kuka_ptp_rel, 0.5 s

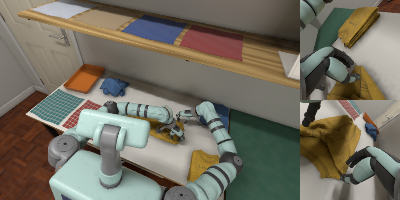R joints 77 54 -49 77 130 -86 -26, 604 -161 845, 0 0 -100, 9 100 0, 29, tips 12 19 104, 18 60 106, 3 60 105. L joints 91 20 -63 87 99 -73 14, 467 -156 845, 0 1 -100, -3 100 1, 27, tips 13 -20 104, 18 -60 105, 4 -60 105. Torso joints 142. Base. Camera -2 -145 1641, 64 22 -74, 38 -92 5

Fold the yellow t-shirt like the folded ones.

R: PTP_REL {A1 -0.27, A2 -0.30, A3 0.07, A4 -0.43, A5 0.18, A6 -0.22, A7 -0.79}
R: GRIP(28.3)
L: PTP_REL {A1 -0.23, A2 -0.24, A3 -0.10, A4 -0.34, A5 -0.27, A6 0.21, A7 -0.30}
L: GRIP(27.8)
